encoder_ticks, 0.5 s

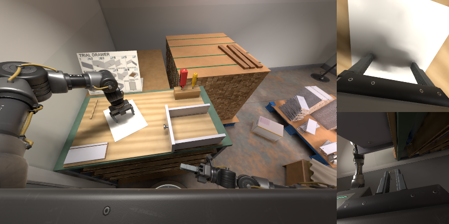R joints 7 51 -76 116 5 22 109, 252 -71 910, 24 97 0, 0 0 -100, 17. L joints 90 32 -116 88 -65 0 0, 552 285 913, 1 2 -100, 56 -83 -1, 104. Torso joints 826. Base. Head 0 52. Camera 124 0 1515, 62 0 -79, 0 -100 0
2127,2625,1180,3363,2105,2295,3291,17,3074,2408,728,3045,1311,2052,2052,104,826,0,0,2048,2048,2640

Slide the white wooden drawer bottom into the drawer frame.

2128,2626,1180,3366,2104,2292,3293,17,3053,2376,759,3043,1298,2043,2254,104,824,0,0,2048,2048,2640
